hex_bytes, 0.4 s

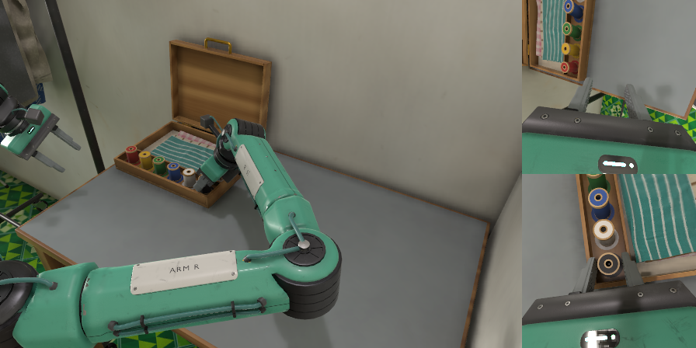R -139 627 788, -50 81 31, 52 0 86, 39. L -445 534 760, 44 86 27, -45 47 -76, 51. Base. Camera 676, 0 61 79, 100 0 0

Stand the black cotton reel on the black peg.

839800771800800800A4B7EB7FB7ED7F68207EC89D800800800
